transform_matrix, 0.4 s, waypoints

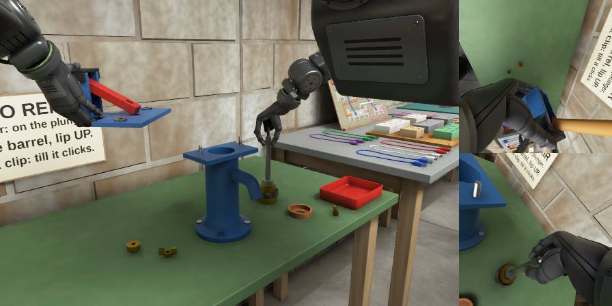R 540 -139 179, -3 -1 -100, 89 45 -3, 15, tips 16 26 103, 19 52 104, 6 56 105, -9 36 47, -18 35 43. L 517 333 349, 75 -66 -7, 12 3 99, 81, tips 13 10 103, 19 -95 102, 4 -94 105, -9 -96 100, -24 -82 89. Base. Camera -193 462 414, 81 -52 -27, -55 -84 -2
right matrix: -0.455 0.890 -0.028 0.540 0.891 0.454 -0.012 -0.139 0.002 -0.031 -1.000 0.179; gripper: 0.015; thumb: 0.016 0.026 0.103; index: 0.019 0.052 0.104; middle: 0.006 0.056 0.105; ring: -0.009 0.036 0.047; little: -0.018 0.035 0.043
left matrix: 0.653 0.120 0.747 0.517 0.750 0.034 -0.661 0.333 -0.104 0.992 -0.068 0.349; gripper: 0.081; thumb: 0.013 0.010 0.103; index: 0.019 -0.095 0.102; middle: 0.004 -0.094 0.105; ring: -0.009 -0.096 0.100; little: -0.024 -0.082 0.089
base: 0.000 0.000 0.000

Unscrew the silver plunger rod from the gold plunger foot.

right matrix: 0.113 0.994 -0.003 0.543 0.994 -0.113 0.001 -0.142 0.000 -0.003 -1.000 0.183; gripper: 0.012; thumb: 0.012 0.029 0.104; index: 0.020 0.049 0.105; middle: 0.006 0.055 0.105; ring: -0.009 0.034 0.055; little: -0.017 0.033 0.050
left matrix: 0.663 0.133 0.737 0.515 0.737 0.055 -0.673 0.333 -0.130 0.990 -0.062 0.352; gripper: 0.077; thumb: 0.016 -0.033 0.103; index: 0.017 -0.048 0.106; middle: 0.004 -0.062 0.105; ring: -0.009 -0.074 0.105
base: 0.000 0.000 -0.001
